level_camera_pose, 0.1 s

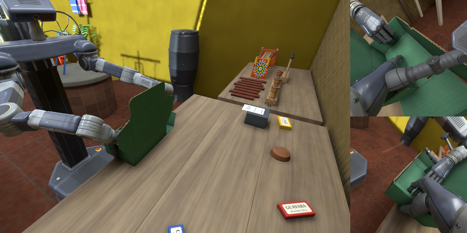R -238 525 544, 0 100 0, 36 0 93, 20, tips 16 21 127, 23 59 123, 2 55 120, -13 51 117, -22 45 102. L -99 548 703, 11 98 14, 55 -17 82, 96, tips 122 -1 31, 27 -143 97, 3 -156 98, -17 -145 97, -38 -125 84. Base. Camera 1334, 1 53 85, 100 -1 0
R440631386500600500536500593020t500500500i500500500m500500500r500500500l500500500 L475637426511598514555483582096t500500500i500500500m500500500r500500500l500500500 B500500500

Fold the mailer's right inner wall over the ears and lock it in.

R440632385500600500537500593005t500523496i499497499m504486491r503490494l504493493 L476639427514597520553476581096m498515515
